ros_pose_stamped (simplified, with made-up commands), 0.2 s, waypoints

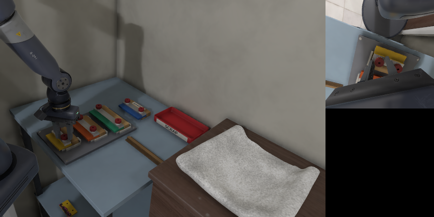R 265 -136 57, 0 0 -100, -6 100 0, 34. Camera -380 -543 652, 84 9 -53, 17 -98 10
pose: {position: {x: 0.2652, y: -0.1357, z: 0.0575}, orientation: {x: 0.032, y: -1.000, z: 0.000, w: 0.002}}
gripper: {position: 0.0335}

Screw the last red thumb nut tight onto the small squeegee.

pose: {position: {x: 0.2649, y: -0.1378, z: 0.0712}, orientation: {x: 0.032, y: -0.999, z: 0.000, w: 0.002}}
